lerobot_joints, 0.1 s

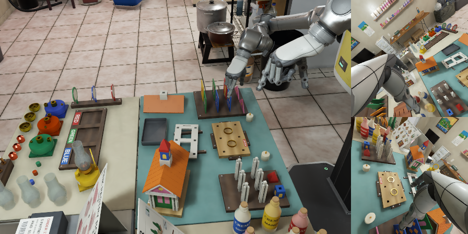R joints 44 57 -48 135 53 -71 35, 539 -130 189, 0 0 -100, 71 71 0, 73, tips 9 -10 133, 17 110 135, 7 47 80, -11 43 71. L joints 73 85 -27 125 90 -98 58, 538 334 526, 0 0 -100, -100 0 0, 73, tips 9 10 133, 17 -111 135, 7 -47 80, -11 -43 72. Torso joints 711. Base. Camera 843 1014 1008, -2 -77 -64, -100 6 -5
{"right_j1.pos": 44.2, "right_j2.pos": 56.8, "right_j3.pos": -48.3, "right_j4.pos": 134.9, "right_j5.pos": 52.7, "right_j6.pos": -70.5, "right_j7.pos": 35.0, "right_grip.pos": 70, "right_thumb_x.pos": 8.7, "right_thumb_y.pos": -10.2, "right_thumb_z.pos": 133.0, "right_index_x.pos": 16.7, "right_index_y.pos": 110.4, "right_index_z.pos": 134.9, "right_middle_x.pos": 6.6, "right_middle_y.pos": 47.3, "right_middle_z.pos": 80.3, "right_ring_x.pos": -11.1, "right_ring_y.pos": 43.4, "right_ring_z.pos": 71.3, "left_j1.pos": 73.3, "left_j2.pos": 85.2, "left_j3.pos": -27.1, "left_j4.pos": 124.8, "left_j5.pos": 90.1, "left_j6.pos": -98.2, "left_j7.pos": 57.6, "left_grip.pos": 70, "left_thumb_x.pos": 8.7, "left_thumb_y.pos": 10.1, "left_thumb_z.pos": 133.0, "left_index_x.pos": 16.8, "left_index_y.pos": -110.7, "left_index_z.pos": 134.8, "left_middle_x.pos": 6.6, "left_middle_y.pos": -47.3, "left_middle_z.pos": 80.3, "left_ring_x.pos": -11.1, "left_ring_y.pos": -43.4, "left_ring_z.pos": 71.9, "t1.pos": 710.8, "forward.pos": 0.0, "left.pos": 0.0, "turn_left.pos": 0.0}

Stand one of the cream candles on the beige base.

{"right_j1.pos": 44.1, "right_j2.pos": 57.0, "right_j3.pos": -48.2, "right_j4.pos": 135.4, "right_j5.pos": 52.5, "right_j6.pos": -70.7, "right_j7.pos": 35.3, "right_grip.pos": 66, "right_thumb_x.pos": 9.7, "right_thumb_y.pos": -5.2, "right_thumb_z.pos": 134.0, "right_index_x.pos": 16.7, "right_index_y.pos": 107.4, "right_index_z.pos": 135.9, "right_middle_x.pos": 6.4, "right_middle_y.pos": 47.2, "right_middle_z.pos": 80.4, "right_ring_x.pos": -11.1, "right_ring_y.pos": 43.3, "right_ring_z.pos": 71.5, "left_j1.pos": 73.0, "left_j2.pos": 84.9, "left_j3.pos": -27.1, "left_j4.pos": 125.1, "left_j5.pos": 90.2, "left_j6.pos": -97.7, "left_j7.pos": 57.2, "left_grip.pos": 66, "left_thumb_x.pos": 9.7, "left_thumb_y.pos": 5.1, "left_thumb_z.pos": 134.0, "left_index_x.pos": 16.8, "left_index_y.pos": -107.7, "left_index_z.pos": 135.8, "left_middle_x.pos": 6.4, "left_middle_y.pos": -47.1, "left_middle_z.pos": 80.4, "left_ring_x.pos": -11.1, "left_ring_y.pos": -43.4, "left_ring_z.pos": 71.8, "t1.pos": 710.7, "forward.pos": 0.0, "left.pos": 0.1, "turn_left.pos": 0.0}
